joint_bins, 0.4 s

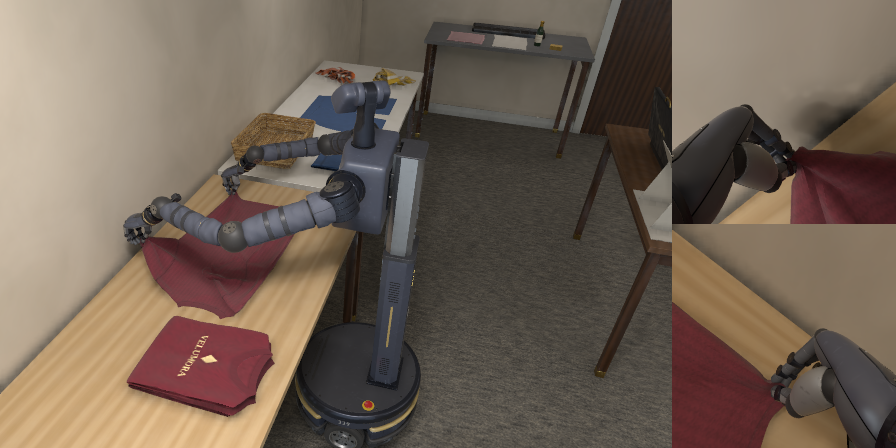R joints 52 43 -60 85 36 -58 44, 656 -264 50, 5 0 -100, 100 -3 5, 0, tips 15 34 124, 21 49 125, 7 49 126, -12 47 121, -28 49 109. L joints 70 28 -68 53 55 -44 19, 780 227 113, 16 -2 -99, -97 16 -16, 0, tips 15 -35 124, 21 -49 125, 4 -47 125, -13 -47 122, -28 -49 109. Torso joints 699. Base. Camera -228 1577 1254, 18 -81 -56, -97 -25 4

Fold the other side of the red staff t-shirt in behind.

128 128 128 128 128 128 128 0 128 128 128 128 128 128 128 128 128 128 128 128 128 128 128 129 129 129 129 131 128 123 0 128 128 128 128 128 128 128 128 128 128 128 128 128 128 128 128 128 128 128
